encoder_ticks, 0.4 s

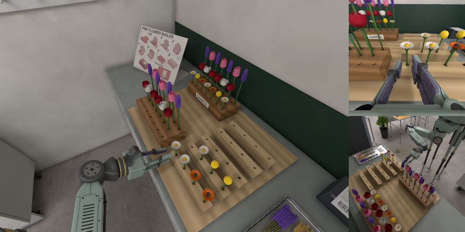R joints 63 97 -84 140 -151 77 87, 763 45 108, 94 1 -34, 1 -100 0, 24. Torso joints 591. Base. Camera 669 -238 645, 31 60 -74, 88 -48 -2
2761,3149,1089,3642,325,2929,3039,24,591,0,0,2048

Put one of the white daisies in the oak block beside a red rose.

2729,3134,1059,3558,300,2879,3020,24,591,0,0,2048
